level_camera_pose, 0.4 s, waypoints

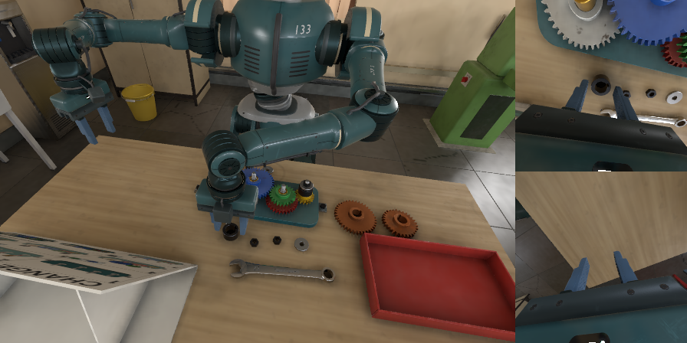R -387 382 525, 0 100 1, -40 1 -92, 46. L -47 470 311, 0 100 1, 99 0 -17, 46. Base. Camera 502, 2 69 72, 100 -3 0
R403595381500600501460501408046 L488617328500600501599500483046 B500500500

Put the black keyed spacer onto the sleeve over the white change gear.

L488620328500600500599500483046
